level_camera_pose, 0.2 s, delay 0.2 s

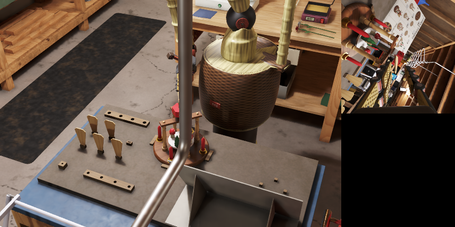R 30 1015 1466, -8 5 -100, 54 -84 -8, 32. Base. Camera 1245, -2 62 79, 100 3 0
R508754616492505400554416492032 B500500500

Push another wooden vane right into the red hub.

R499754617513518403572430497022
